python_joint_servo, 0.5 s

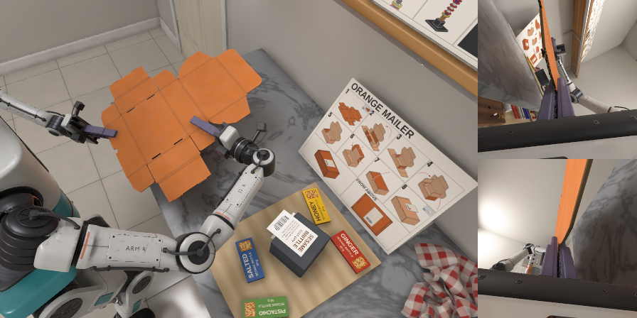R joints 52 41 -47 63 -37 81 -14, 538 -133 963, -4 99 -9, 26 -8 -96, 3. L joints 27 64 -79 111 30 45 -93, 360 74 894, 36 -91 22, -33 10 94, 3. Torso joints 315. Base. Camera 148 -666 1694, 42 39 -82, 67 -74 0
right.servo_j([0.900, 0.709, -0.815, 1.098, -0.654, 1.413, -0.248])
right.gripper.move(0.003)
left.servo_j([0.469, 1.119, -1.386, 1.941, 0.517, 0.784, -1.625])
left.gripper.move(0.003)
torso.move(0.315)
base.move(0.000, 0.000, 0.000)

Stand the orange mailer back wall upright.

right.servo_j([0.925, 0.703, -0.814, 1.114, -0.688, 1.421, -0.302])
right.gripper.move(0.000)
left.servo_j([0.521, 1.274, -1.375, 2.191, 0.652, 0.449, -1.429])
left.gripper.move(0.000)
base.move(0.000, 0.000, -0.001)
